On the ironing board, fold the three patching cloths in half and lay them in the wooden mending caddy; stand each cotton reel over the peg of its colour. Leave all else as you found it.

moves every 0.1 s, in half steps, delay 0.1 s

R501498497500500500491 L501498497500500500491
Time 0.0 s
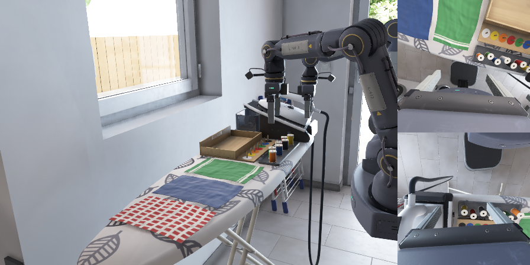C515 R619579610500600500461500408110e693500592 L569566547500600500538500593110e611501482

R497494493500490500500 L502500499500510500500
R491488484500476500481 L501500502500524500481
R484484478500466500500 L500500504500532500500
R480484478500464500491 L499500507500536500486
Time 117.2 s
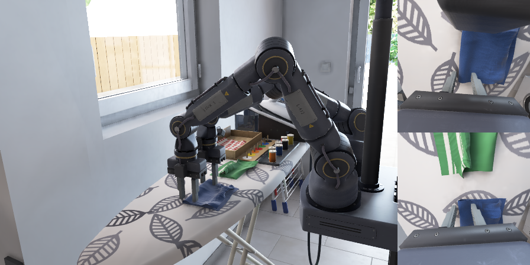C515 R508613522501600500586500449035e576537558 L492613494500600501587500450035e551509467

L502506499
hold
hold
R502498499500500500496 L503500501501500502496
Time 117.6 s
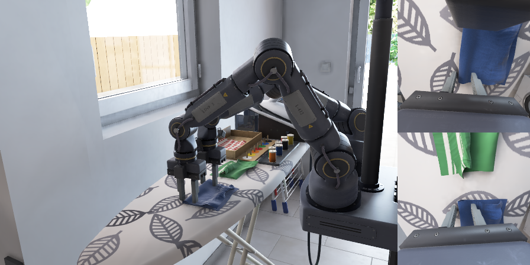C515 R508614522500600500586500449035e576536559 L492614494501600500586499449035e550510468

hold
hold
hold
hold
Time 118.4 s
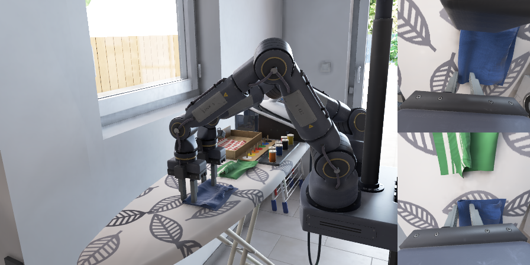C515 R508614522500600500586500449027e576537558 L492614494501600500586500450026e551510468

R508498499 L507500497
R507498497500500500496 L508500499500500500495
R507498497 L508500499
R507498497500500500496 L508500499501500502496
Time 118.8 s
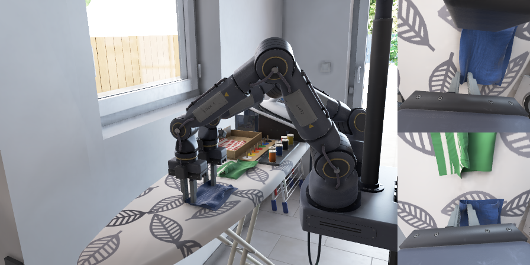C515 R509614521500600500586500449017e576536558 L493614493501600500586499450017e551510467

L507500497
R508500499501500502496 L507500497498500501497
R508500499 L507500497
R508498499500500500495 L507500497500500500495
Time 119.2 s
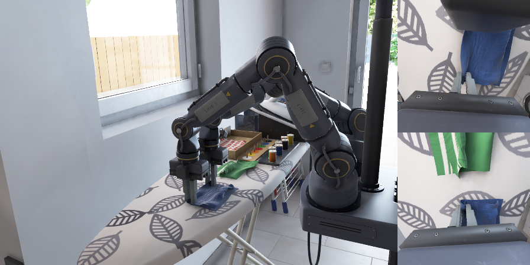C515 R510614521499600500586501449011e576535558 L493614493500600500586500450010e552509467

R506498500500500500495 L507500497500500500495
R506498500 L507500497
R508500499 L509500496
R508498499 L509500496
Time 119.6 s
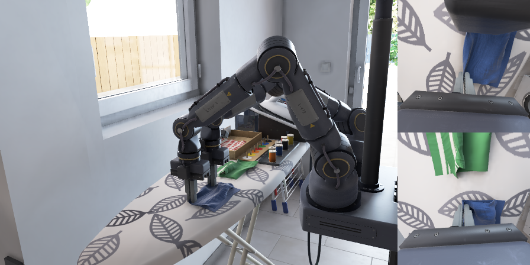C515 R511614520499600500586501449003e577535558 L494614492500600500586500449003e552509467

R506498500 L507500495
hold
hold
hold
R508482499 L507482495
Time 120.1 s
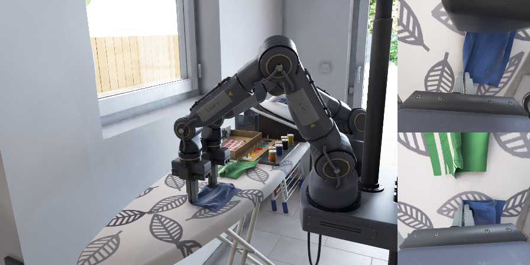C515 R512614520499600500586501449003e577534558 L495614492500600500586500449003e553509466

R513464495 L512466493
R516448491 L516450491
R516444491 L514442492
R513436495 L510434494
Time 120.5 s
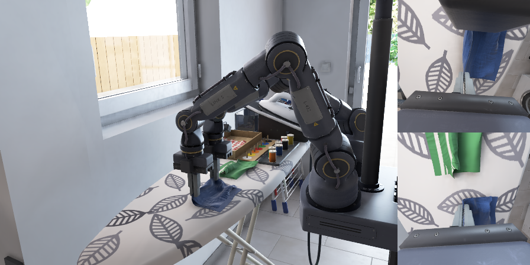C515 R513606519499600500586501449003e579531558 L497607490500600500586500449003e557506465

R513432499 L510430498
R514422507 L513424505
R515422515 L515422515
R515420531 L515420531
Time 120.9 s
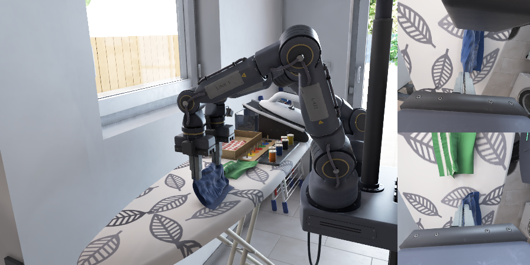C515 R515592519499600500586501449003e583526558 L499592491500600500586500449003e565503463

R519428544499500498500 L519426544
R521434561 L521436561
R525444574 L524444572
R529454585 L529452583
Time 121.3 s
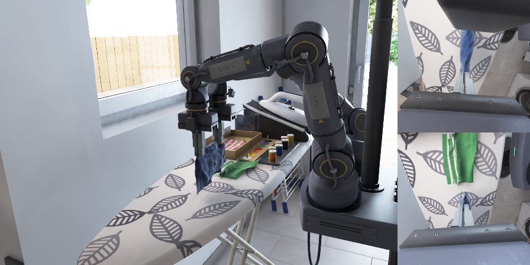C515 R519578528500600500586500449003e588520564 L502578500500600500586500449003e569502463

R532462591 L532462591
R532472593 L533474595
R532480597 L534480596
R534486603 L535486600
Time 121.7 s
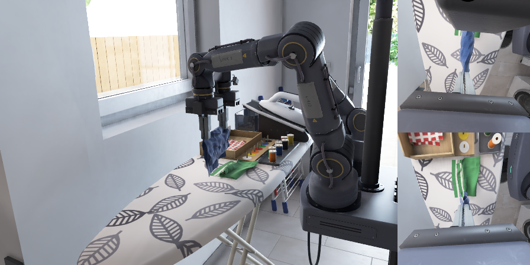C515 R525571547500600500586500449003e596512576 L508571519500600500586500450003e567502467

R536490602 L535490600
R537496597 L537496599
R537498599 L537498599
R539502599 L539502599
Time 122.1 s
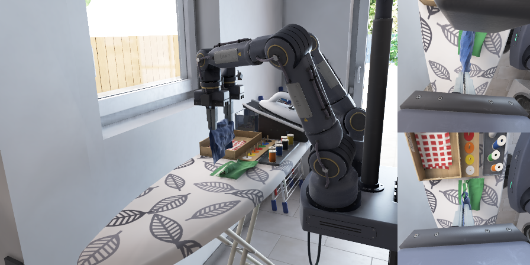C515 R531570567500600500586500449003e606508587 L515570539500600500586500450003e561503475

R538504597 L538504597
R538506595 L538506595
R536508591 L536508591
R536510587 L536510587
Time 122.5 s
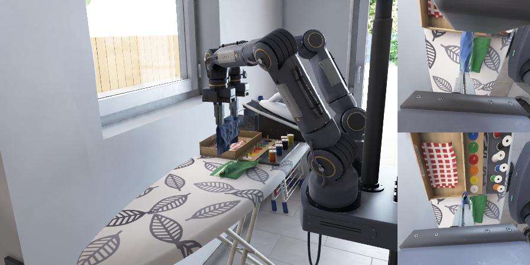C515 R539571587500600500586500449003e615505596 L522571559500600499586499450003e556505487

R537510584 L537510584
R535508579 L535510579
R533510573 L533510573
R533510569 L532510567
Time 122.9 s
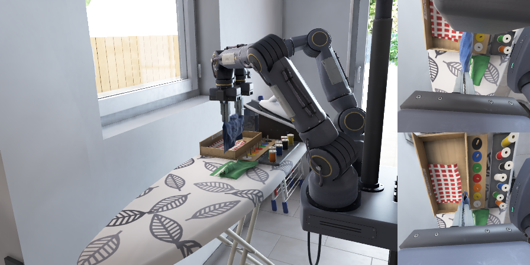C515 R546573604500600500586500449003e623505602 L529573576500600499586499450003e554508500

R531510563 L531510563
R530508557 L530510557
R528508551 L528508551
R526508546 L526508546
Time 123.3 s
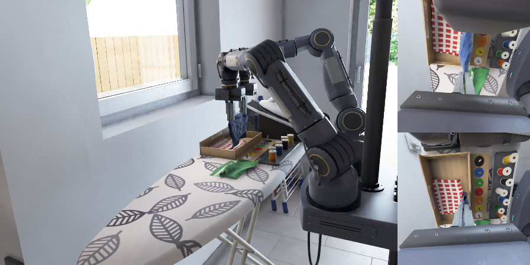C515 R552576617500600500586500449003e628504605 L535575589500600499586499450003e554512512

R523508538 L523506538
R514508522 L514510522
R507510506 L507512506
R500516496 L500516496
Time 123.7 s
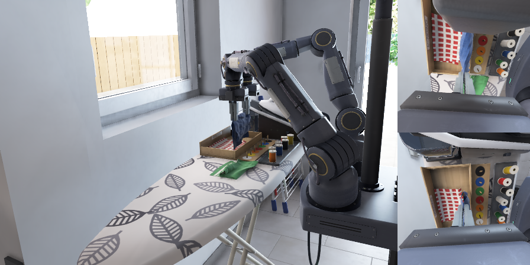C515 R555578624500600499586500449003e631505606 L539577596500600499586500449003e555514519

R500522496 L500520496
R499526498 L499526498
R498528501 L499530498
R496532500 L496532500
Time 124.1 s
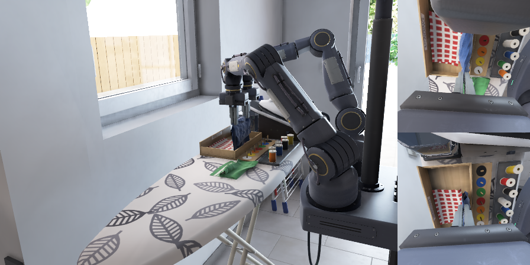C515 R555582624500600500586500449003e630505607 L539582596500600500586500449003e554515519

R494536500 L492536501
R485540506 L483540507
R476542515 L475542513501500502500
R468546518 L468544518
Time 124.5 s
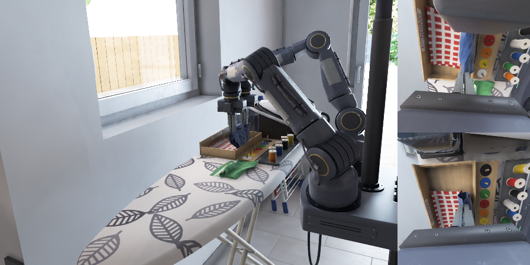C515 R553590625500600500586500449003e627507609 L536590597500600500586500450003e552517521

R465546519 L465548519
R463548520 L463548520
R465548519 L465548519
R467546518 L467546518
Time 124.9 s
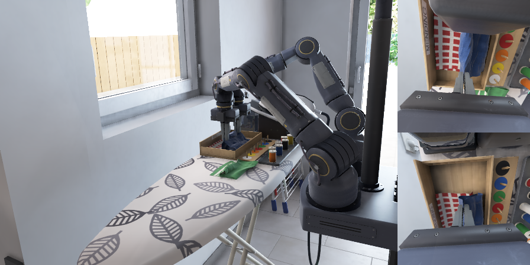C515 R545600629500600500586500449003e618512612 L529600601500600500586500450003e549524526

R468540518 L468542518
R475532513 L473532513
R480526509 L480524510
R485518506 L487518505
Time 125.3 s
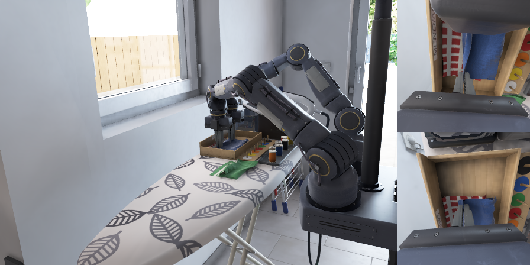C515 R539608633500600500586500449003e610518615 L523608605500600500586500450003e546531532

R491512504 L493514503
R496506502
L499502498
hold
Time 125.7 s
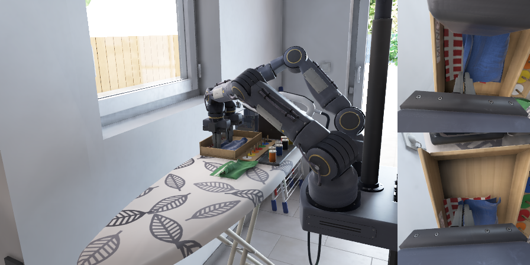C515 R537611634500600500586500449003e607521616 L521611606500600500586500449003e545534533

hold
hold
hold
R500500496 L500500496
L500500494
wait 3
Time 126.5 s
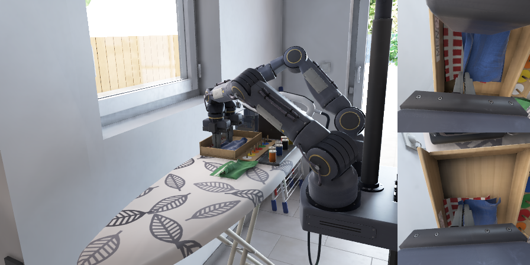C515 R537611634500600500586500449003e607521616 L521611606500600500586500449003e545534533

R499496498 L497496499
R497492499 L496494502
R496492500 L494494502
R496494502500498500509 L496496502500502500509
R496496502 L496496500
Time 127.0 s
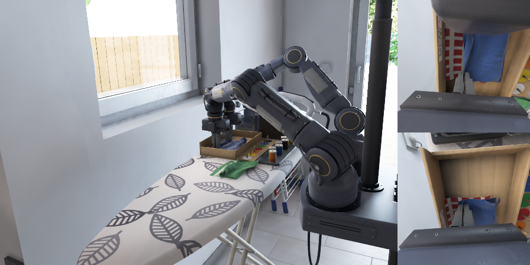C515 R537610634500600500586500449003e607521616 L520610606500600500586500449003e545534534

R496498502502500499519 L496496500500500500519
R496498500
R497498499500500500515 L498498501502500499506
R499496498 L500496500
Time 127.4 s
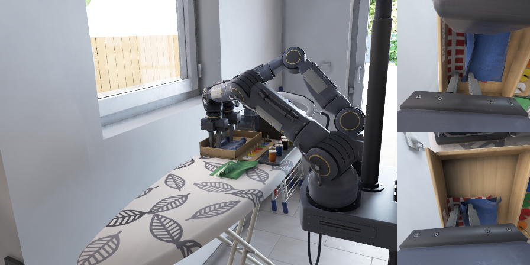C515 R535610634500600500586500450022e606521615 L519610607500600500586500449022e545535534

R499494498 L500496500500500500500
hold
R501494497 L501496497
R503486497 L500486496
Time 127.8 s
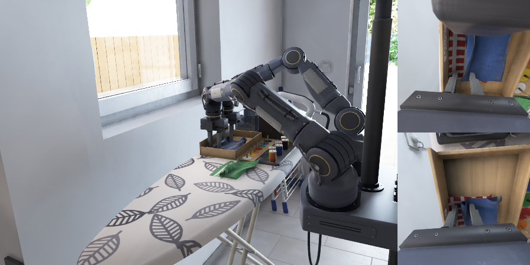C515 R535609635500600500586500450028e606521616 L519609607500600500586500449028e545535534

R505476496 L504474494
R508462494 L510462494
R513458490 L514458492
R511468491 L512470493
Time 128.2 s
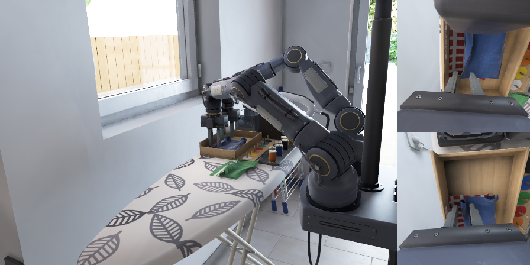C515 R536605634500600500586500450028e607520615 L519605607500600500586500449028e546533533

L506486493
R502498499 L501498497
hold
R503498497500500500472 L504500498500500500472
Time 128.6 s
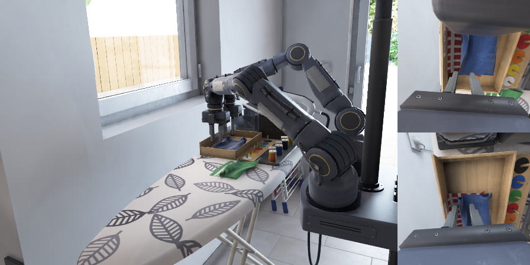C515 R537602633500600500586500450028e609518614 L521601606500600500586500449028e546531532

R507502491500502500500 L513502499
R510506483 L523506499
R515514483 L523514497
R512520488 L517522493
